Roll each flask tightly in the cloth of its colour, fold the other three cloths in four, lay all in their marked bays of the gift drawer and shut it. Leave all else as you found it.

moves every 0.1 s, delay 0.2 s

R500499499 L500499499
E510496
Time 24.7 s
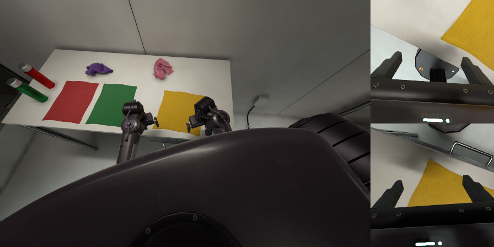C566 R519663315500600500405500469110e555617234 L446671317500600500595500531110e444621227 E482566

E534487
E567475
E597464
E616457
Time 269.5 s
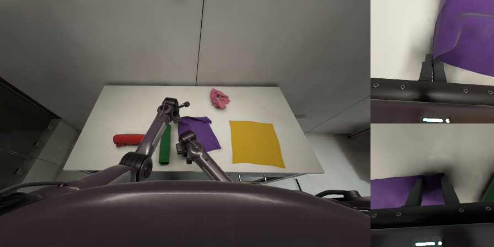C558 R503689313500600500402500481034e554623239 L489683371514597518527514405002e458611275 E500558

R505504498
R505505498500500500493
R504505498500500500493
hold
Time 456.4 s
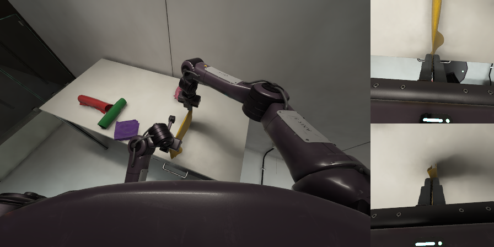C558 R505651369506599515593500463002e552568309 L483651311509597522593500463002e454621221 E500558

R507515496501499503500 L507515496498499504500
R512516495501499503500 L511516496498499505500
R511515495502499504500 L511515495497499505500
R511514495502500504500 L512514494497499505500
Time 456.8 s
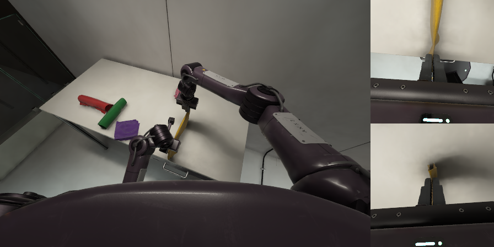C558 R505656369502599516594504465002e557572308 L483656311503598519593504464002e447623225 E500558

R512513494501500504500 L513513494497500505500
R513512493501499504500 L512513494497500505500
R513512493502499504500 L513512494497499505500
R514511494502499504500e521511491 L514511494497499505500
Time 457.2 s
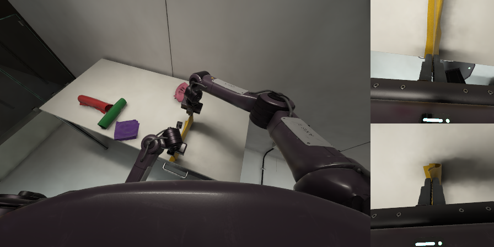C558 R510663367496598518593510466002e567576305 L488663309495599515593510465002e443623232 E500558

R514511494502499504500 L514511494497500505500
R514511494502499504500 L513511494498500506500
R513511493501499504500 L513511494498500505500
R512512493501500504500 L512512494498500504500
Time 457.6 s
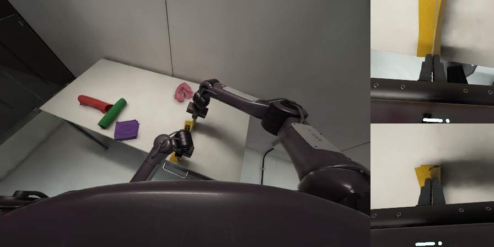C558 R516669365490597521593516467002e577580301 L494669307486599510592516465002e444623239 E500558

R512512494502500504500 L512513493499500504500
R512512494502499504500 L512513493500500504500
R512513494501499504500 L511513494501500504500
R511513495501499504500 L511513495502500504500
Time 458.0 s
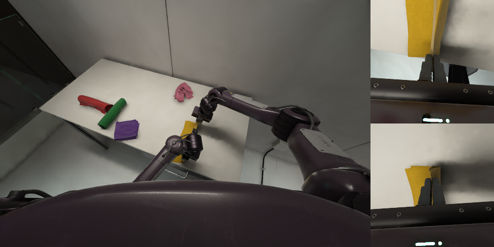C558 R522674362484596522592522469002e585583296 L500674304479597508591523465002e445623245 E500558

R511513495502499504500 L511513495502500503500
R512512494502500504500 L512512494501500503500
R513511493502500504500 L513511493501500503500
R514509493502499503500 L514509493502500503500
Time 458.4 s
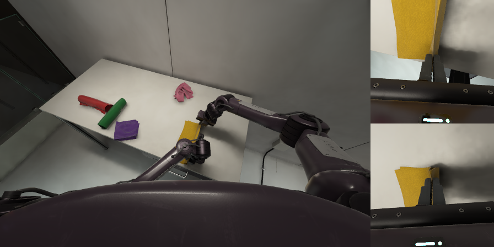C558 R527681360478595524591529470002e590585292 L505681302473596510589529465002e446622251 E500558

R514507493501499502500 L514507493501500502500
R512505494 L512505494
R510504495500500501500 L509504495500500501500
R507502496 L505502497
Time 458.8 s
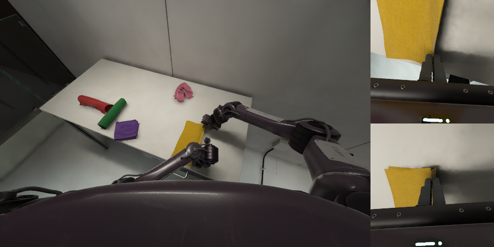C558 R533685358474593525590533472002e595586288 L511685300469594512588533466002e450621255 E500558

R503500498 L503501498
L502500498
R500499499
hold
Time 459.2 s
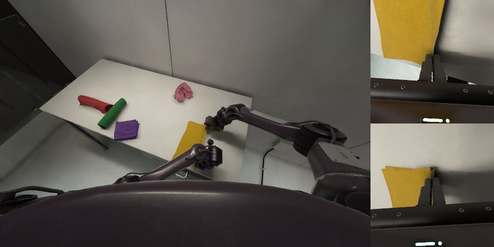C558 R536686357473593525590534472002e596586287 L514686299468594512588534466002e452620256 E500558

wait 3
L498499498
R498499499
L498499499
hold
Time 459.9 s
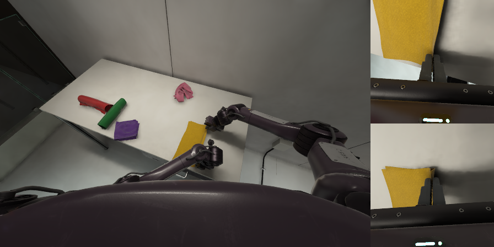C558 R536686357473593525590534471002e597586287 L514686298468594512588534466002e452620256 E500558

hold
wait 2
R500499499501500500528 L500499498501500500528
hold
R501498498 L501500499
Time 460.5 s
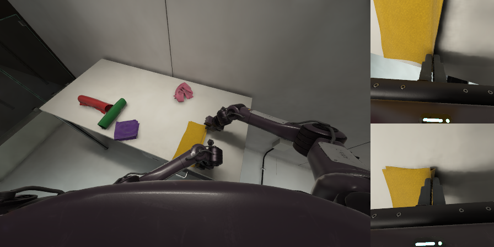C558 R536686357473593526590534472002e597586287 L514686298468594512588534466002e452620256 E500558

R502498497500501500500 L502500498
R504498497500501499500 L504499497500500499500
R505499496500500498500 L505499497499500498500
R506498496499500498500 L506499496499500498500
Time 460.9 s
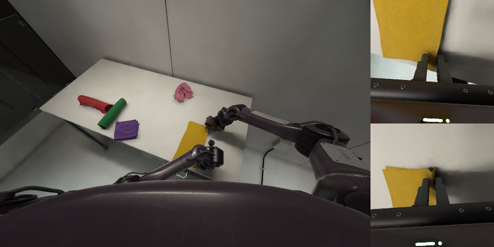C558 R538686356474593526590533471025e598586286 L515686298469594513588534466030e453620256 E500558

R507498496499500498500 L507499496499500498500
R506498496499500497500 L506499496499500497500
R506498496 L506499497
R504498498500501498500 L504498497500500498500
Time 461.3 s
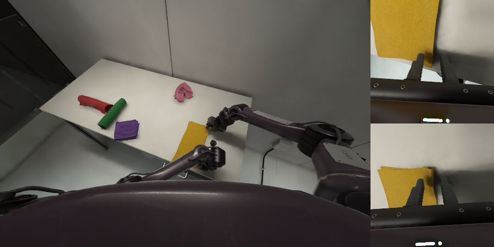C558 R541685355477594525591530470030e599585286 L518686297472595511589530466030e454620256 E500558

R503499498 L503498497500500498500
R501499498500500499500 L501499498
R501499498 L501499499
hold
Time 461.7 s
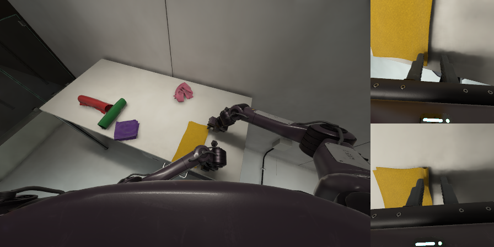C558 R543685354479595525591528470030e600584285 L520685296474596511590528466030e455620255 E500558

L499499499
hold
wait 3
Le497501500
hold
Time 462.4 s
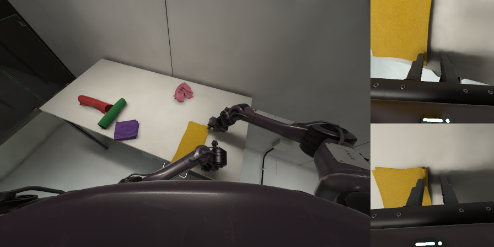C558 R543685354480595525591528470030e600584285 L521685296474596511590528466030e455620255 E500558

Le495501500
hold
hold
Le498500502
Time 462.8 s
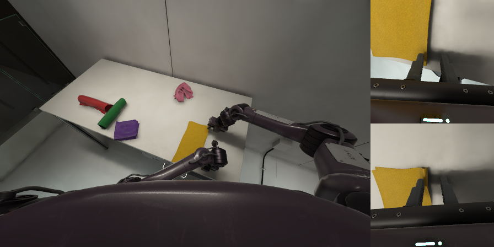C558 R543685354480595525591528470030e600584285 L520685296474596510590528466030e452621255 E500558

hold
hold
hold
Le503498505
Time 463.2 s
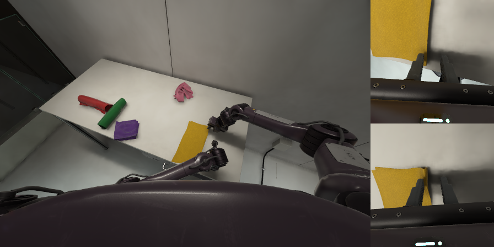C558 R543685354480595525591528470030e600584285 L521685296474596511590528466030e452621255 E500558

hold
R499499499500500500526 L499499499500500499526e507498506
R499496498499500499500 L499496499e505499504
R499492498499501497500 L498492499499500498500e499500500
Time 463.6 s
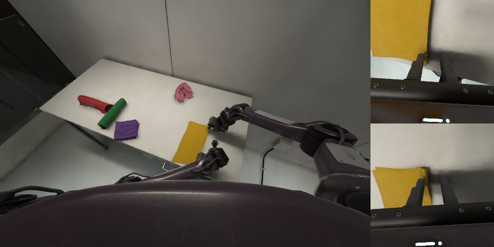C558 R543685354480595525591528470030e600584285 L520685296474596510590528465030e453620257 E500558

R497485497498501495500 L497486500498500495500
R496479495497501493500 L496480500497500493500
R495480494498504494500 L493481502499503494500
R494486492499507497500 L491486503502507496500
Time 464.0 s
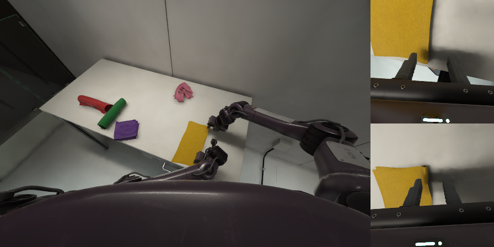C558 R542680353485596522592522468052e599582287 L520680296480598508591522465056e449621255 E500558

R494490491501510502500 L489491504504511499500
R493493491504512506500 L488494505506514502500
R491496489505513507500 L487496506508515504500
R490496488505513507500 L486496506508515504500
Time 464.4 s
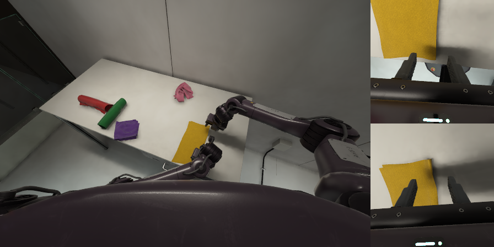C558 R540674350489596524588521457056e602582285 L516675298486598513587519454056e442621257 E500558

R490496487505513508500 L484496505508515503500
R489496486505513508500 L484496505508515503500
R489496485505513507500 L484496505508515504500
R489496484505513507500 L484496505508515504500
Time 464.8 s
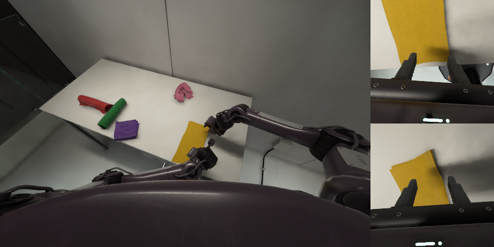C558 R536673345484592534574535442056e607584278 L510673301485595529572530438056e431618263 E500558

R489496483505512508500 L484497505508515503500
R489497482505512508500 L484497505508515503500
R489497480505513507500e506503488 L483497504507515504500
R488497478505513507500e504503489 L482497504507514504500
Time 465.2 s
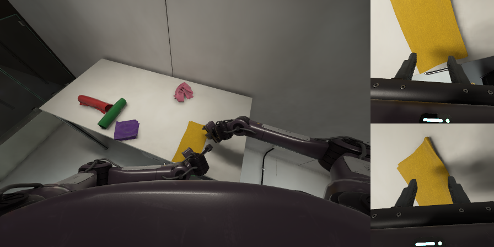C558 R532671339481587545557547432056e611586271 L503672304489589544554543428056e420611271 E500558

R488498477506513507500 L481498504508514503500
R488498476506513508500 L481498504508515503500
R487497475505513508500 L481498503508515504500
R488497474505513507500 L481498503508515504500
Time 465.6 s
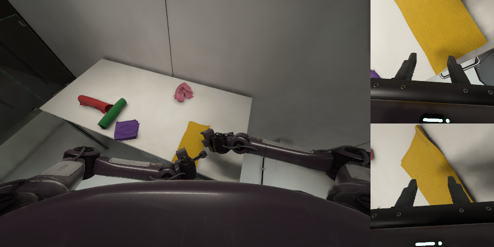C558 R527671329482581555536558427056e612588266 L496671306495583556534554423056e412600282 E500558

R488498473506513507500 L481498502507515503500
R489498473505512507500 L480498501506514503500
R491498479504509506500 L483499501505510503500
R495499486503507504500e487511506 L489500500504506502500
